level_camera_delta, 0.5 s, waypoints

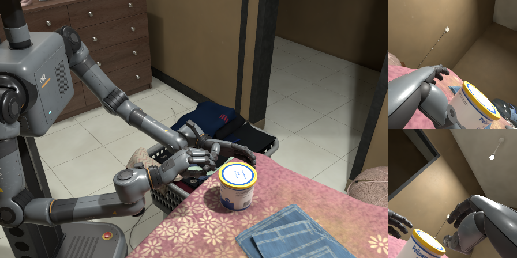R 29 694 828, 84 48 24, 47 -87 13, 25, tips 16 26 123, 25 67 124, 6 68 124, -14 68 121. L 112 786 939, 16 17 -97, -98 10 -15, 96, tips 17 33 110, 31 -125 110, 6 -127 112, -20 -126 108. Camera 859, 0 56 83, 100 1 0

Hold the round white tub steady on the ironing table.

R500499501500500500501t500500500i500500500m500500500r500500500 L501502480t500494506i499505504m500505504r501505504
